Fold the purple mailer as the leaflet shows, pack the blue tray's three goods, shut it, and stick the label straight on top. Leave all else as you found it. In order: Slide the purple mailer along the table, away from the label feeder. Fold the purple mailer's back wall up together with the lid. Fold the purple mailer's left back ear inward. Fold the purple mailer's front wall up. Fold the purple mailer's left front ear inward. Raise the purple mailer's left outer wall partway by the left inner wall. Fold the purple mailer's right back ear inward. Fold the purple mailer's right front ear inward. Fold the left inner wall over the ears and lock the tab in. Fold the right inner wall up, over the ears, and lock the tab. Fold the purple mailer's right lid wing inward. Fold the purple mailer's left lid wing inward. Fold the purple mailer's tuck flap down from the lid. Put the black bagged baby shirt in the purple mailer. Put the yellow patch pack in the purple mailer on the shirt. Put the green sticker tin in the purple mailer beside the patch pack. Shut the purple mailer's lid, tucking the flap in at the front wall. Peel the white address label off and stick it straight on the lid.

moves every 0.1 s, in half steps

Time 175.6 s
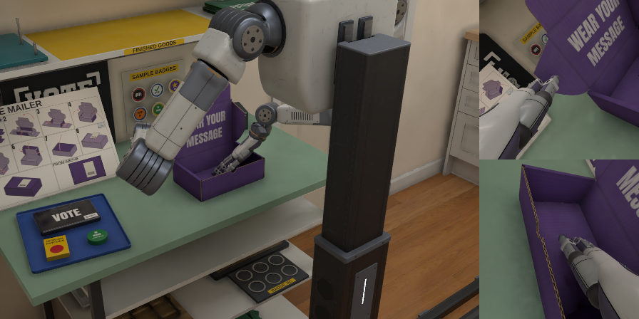C528 R507734661520597485403522509032t556604574i527643597m506659594r482648593l460623585e595666643 L436706632495597523521524405030t555396574i524357597m504346601r482355597l460377585e451646519

Rm497492510r500497504 L569504484
L577504478i504499500
Rm499489512r502496505 L583506484
Rm499490511r502495506 L580512492499502501500i505500501
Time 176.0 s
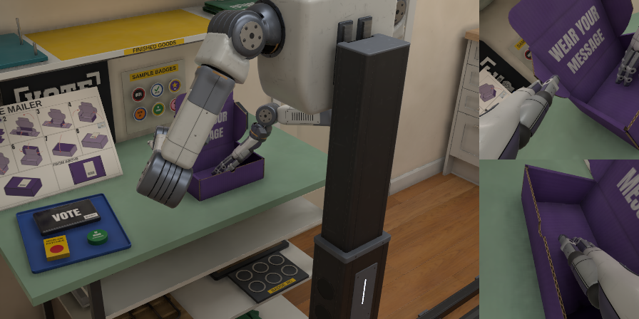C528 R506734661520597485403521509032t556604574i527643597m504659595r481648593l460623585e596666642 L451707628495597524521525406031t555396574i525356596m504346601r482355597l460377585e462651514

Rm500491511r503494507 L581516501i505501501
Rm500491512 L576518512i505502502
Rm500490512r503494507 L572518528i506504504
Rm500489513 L559518548i507499498
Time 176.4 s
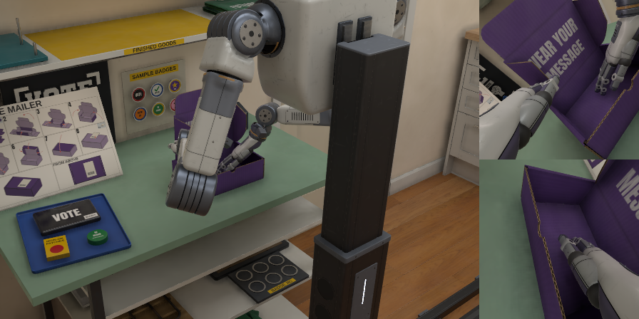C528 R506733662520597485403521509032t556604574i527643597m504658596r482647595l460623585e596666642 L465710632495597524522525406028t555396574i527361602m502346602r482355597l460377585e476657515

Rm500488514r503494507 L538516565m500500499
Rm500485516r503494508 L516514574i500496495m503501500
Rm500486515r503493508 L493510575i497496496m503500499
Rm500485516r502493508 L491502549
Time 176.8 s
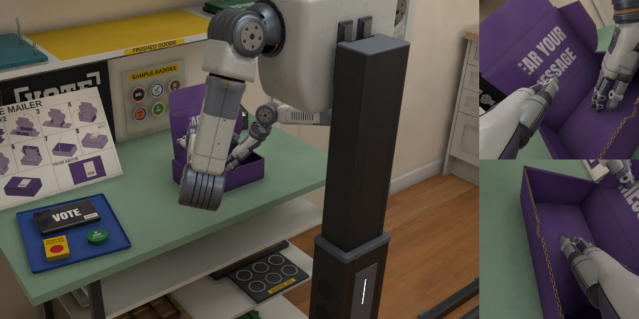C528 R506733662519597486403521509031t556604574i527643597m504657598r482646597l460623585e596666643 L468712646494597524521525405027t555396574i528359600m504350606r482355597l460377585e480664528

Rr502495506 L504490496m502497496
Rm499485516r502494506 L523484448i499500499m500496495
Rm499484516r502493507 L531480428i500499499m499497496
Rm499483517r502492508 L529476424i500500499
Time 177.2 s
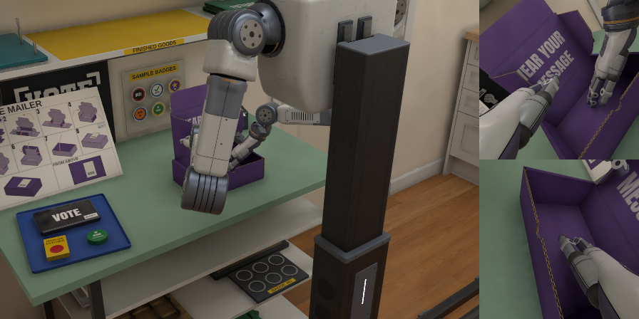C528 R506733662519597486403520509030t556604574i527643597m504656599r483645598l460623585e596666642 L473709636494597524521524405028t555396574i527358599m505349606r482356597l460377585e482662521

Rm499482517r502494506 L525472422i500500499m499496495
Rm500482517 L518468419i500499498m499497496
Rm499482517r501495505 L513462417
Rm499482517r501496504 L508464429m500497496
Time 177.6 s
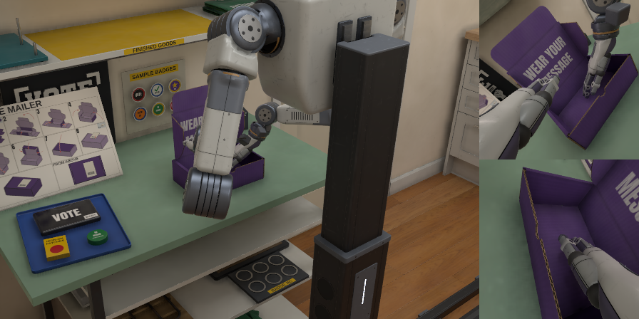C528 R505733662519597486402520509030t556604574i527643597m504655600r483644599l460623585e596666643 L476702619495597524521525405028t555396574i527357597m504349606r482356597l460377585e485654504

L504480463
Rm500481518
Rr502497504 L497502503
Rm500480519r502497503
